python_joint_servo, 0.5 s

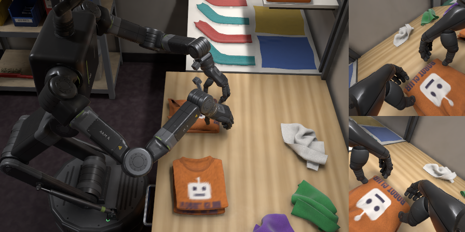R joints 60 27 -54 92 50 -73 39, 558 -61 846, -14 20 -97, 96 28 -8, 46, tips 15 16 124, 21 77 125, 4 77 125, -13 78 122, -27 80 109. L joints 53 24 -44 93 45 -79 34, 552 65 847, -14 -21 -97, -96 28 8, 46, tips 15 -16 124, 21 -77 125, 4 -77 125, -13 -78 122, -27 -80 109. Torso joints 249. Base. Camera 447 -1111 2009, -3 68 -74, 100 5 0
right.servo_j([1.043, 0.471, -0.945, 1.598, 0.871, -1.268, 0.675])
right.gripper.move(0.046)
right.move_thumb(0.015, 0.016, 0.124)
right.move_index(0.021, 0.077, 0.125)
right.move_middle(0.004, 0.077, 0.125)
right.move_ring(-0.013, 0.078, 0.122)
right.move_little(-0.027, 0.080, 0.109)
left.servo_j([0.933, 0.411, -0.773, 1.627, 0.782, -1.371, 0.596])
left.gripper.move(0.046)
left.move_thumb(0.015, -0.016, 0.124)
left.move_index(0.021, -0.077, 0.125)
left.move_middle(0.004, -0.077, 0.125)
left.move_ring(-0.013, -0.078, 0.122)
left.move_little(-0.027, -0.080, 0.109)
torso.move(0.249)
base.move(0.000, 0.000, 0.000)

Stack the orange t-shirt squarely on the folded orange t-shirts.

right.servo_j([1.010, 0.469, -0.955, 1.585, 0.847, -1.231, 0.669])
right.move_ring(-0.012, 0.077, 0.121)
left.servo_j([0.905, 0.404, -0.785, 1.603, 0.759, -1.330, 0.586])
left.move_thumb(0.015, -0.017, 0.124)
left.move_middle(0.004, -0.078, 0.125)
